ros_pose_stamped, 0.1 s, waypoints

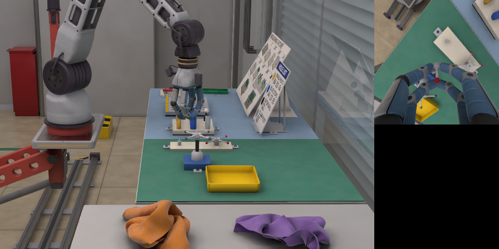R 693 -271 1011, 0 0 -100, 69 72 0, 9, tips 18 -12 146, 18 13 146, -18 5 143, -18 -6 143. Camera 639 -2116 1534, 3 96 -29, 100 -3 1
pose: {position: {x: 0.6934, y: -0.2709, z: 1.0115}, orientation: {x: 0.372, y: 0.928, z: 0.000, w: 0.002}}
gripper: {position: 0.0092}
thumb: {thumb_x: 0.0183, thumb_y: -0.0121, thumb_z: 0.1462}
index: {index_x: 0.0184, index_y: 0.0131, index_z: 0.1463}
middle: {middle_x: -0.0184, middle_y: 0.0053, middle_z: 0.1433}
ring: {ring_x: -0.0184, ring_y: -0.0058, ring_z: 0.1434}

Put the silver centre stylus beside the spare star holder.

pose: {position: {x: 0.6742, y: -0.2404, z: 0.9915}, orientation: {x: 0.580, y: 0.814, z: -0.002, w: 0.003}}
gripper: {position: 0.0000}
thumb: {thumb_x: 0.0189, thumb_y: 0.0020, thumb_z: 0.1396}
index: {index_x: 0.0169, index_y: -0.0069, index_z: 0.1373}
middle: {middle_x: -0.0184, middle_y: -0.0065, middle_z: 0.1375}
ring: {ring_x: -0.0184, ring_y: 0.0058, ring_z: 0.1380}
